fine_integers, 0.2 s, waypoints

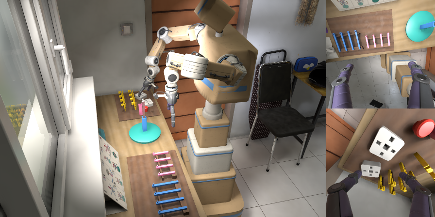R 404 -435 96, 30 -29 -91, 69 72 0, 89, tips 0 -53 146, 0 53 146. L 305 238 352, 0 0 -100, 0 -100 0, 126, tips 0 75 146, 0 -74 147. Base. Camera 488 1362 1177, -10 -82 -57, -99 13 -1
40439,-43528,9643,10159,25352,-2302,8899,0,-5308,14620,0,5252,14629,30545,23849,35168,31405,-14,7,12610,0,7456,14601,0,-7406,14654,0,0,0

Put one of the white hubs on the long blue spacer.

41544,-48263,7683,10374,25257,-2304,8914,0,-5319,14619,0,5376,14622,30551,23888,35159,31425,-1,-22,12610,0,7457,14601,0,-7406,14654,36,-22,-1
